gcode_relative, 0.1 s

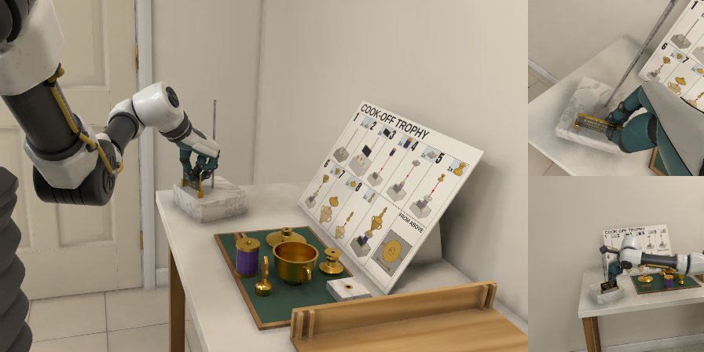R 635 -294 97, 22 10 -97, 50 -87 2, 0, tips 14 37 124, 24 51 126, 6 53 124, -10 43 56, -22 42 51. Base. Camera -457 -440 498, 94 -1 -34, 1 -100 6

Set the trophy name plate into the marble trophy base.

G91 G1 X-1.2 Y-1.0 Z-2.4 A0.3 B-0.3 C0.0 S0.0
